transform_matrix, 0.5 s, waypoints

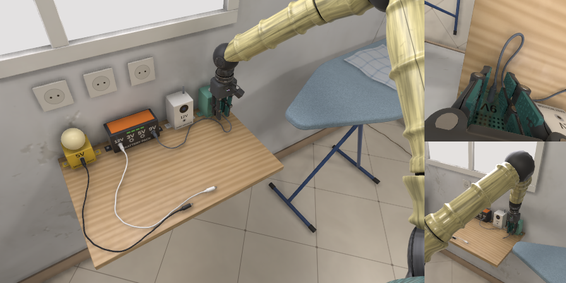R 746 -535 49, 0 -1 -100, 35 94 0, 26. Camera 314 155 752, 38 -57 -73, -80 -60 6
matrix: -0.937 0.350 0.003 0.746 0.350 0.937 -0.005 -0.535 -0.004 -0.004 -1.000 0.049; gripper: 0.026

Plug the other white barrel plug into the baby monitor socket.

matrix: -0.930 0.367 0.003 0.738 0.367 0.930 -0.005 -0.529 -0.005 -0.003 -1.000 0.074; gripper: 0.028
